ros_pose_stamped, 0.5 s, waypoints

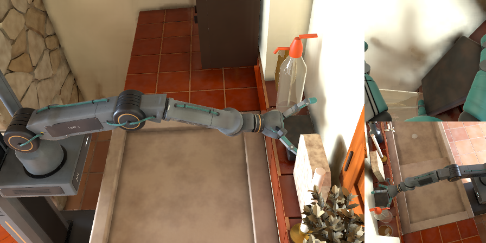R 992 3 1099, 96 11 -24, -24 -3 -97, 142, tips 0 -109 127, 99 47 129, -97 43 131. Camera 719 -828 2044, -10 68 -73, 99 3 -11
pose: {position: {x: 0.9920, y: 0.0028, z: 1.0988}, orientation: {x: -0.588, y: 0.524, z: -0.412, w: 0.458}}
gripper: {position: 0.1421}
thumb: {thumb_x: 0.0000, thumb_y: -0.1089, thumb_z: 0.1271}
index: {index_x: 0.0992, index_y: 0.0466, index_z: 0.1290}
middle: {middle_x: -0.0973, middle_y: 0.0429, middle_z: 0.1311}

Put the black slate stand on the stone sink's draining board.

pose: {position: {x: 0.9662, y: 0.0039, z: 1.0764}, orientation: {x: -0.594, y: 0.536, z: -0.402, w: 0.445}}
thumb: {thumb_x: 0.0000, thumb_y: -0.1091, thumb_z: 0.1268}
index: {index_x: 0.0911, index_y: 0.0696, index_z: 0.1243}
middle: {middle_x: -0.0978, middle_y: 0.0713, middle_z: 0.1171}
